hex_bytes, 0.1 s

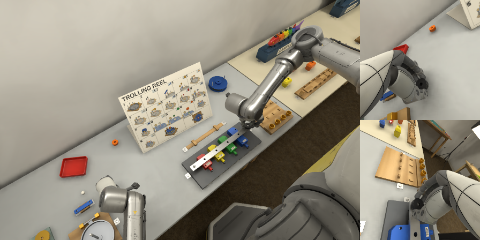R 325 875 596, 0 100 0, 98 0 22, 25, tips 15 29 134, 26 70 135, 6 70 135, -11 44 64. L -281 923 290, 0 100 0, 67 -1 -74, 24, tips 15 -29 134, 26 -68 136, 6 -70 135, -11 -44 65. Base. Camera 952, 0 81 58, 100 1 0

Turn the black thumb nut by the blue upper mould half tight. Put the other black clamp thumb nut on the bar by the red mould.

800800800800800800E7D80080080080080080080080080080080080082481170B800800800EA58008008008008008008008008008007FA7F4800800800
